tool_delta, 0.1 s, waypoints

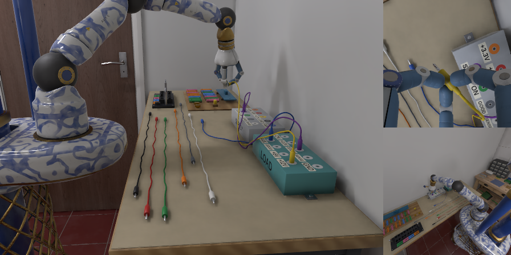R 141 210 1181, 10 97 24, 66 12 -74, 9, tips 0 -12 131, 13 6 132, -11 5 132. Base. Camera 1215, 0 31 95, 100 0 0

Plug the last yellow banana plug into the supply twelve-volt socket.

R506522486490500485491t500501499i491498495m509499494 B500499500
